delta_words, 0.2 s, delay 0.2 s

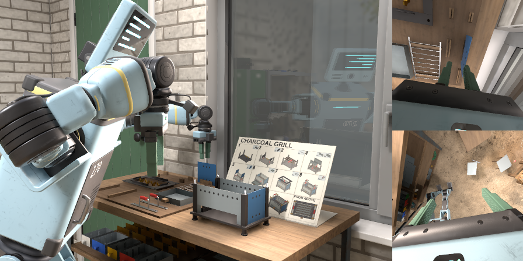R -91 178 882, 1 100 0, -3 0 -100, 110. L 40 331 1858, 0 100 0, 73 0 68, 28. Base. Camera 482, 0 11 99, 100 0 0

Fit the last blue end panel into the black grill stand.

R right 0 L right 1 down 1 away 29 ccw 4 B500500500
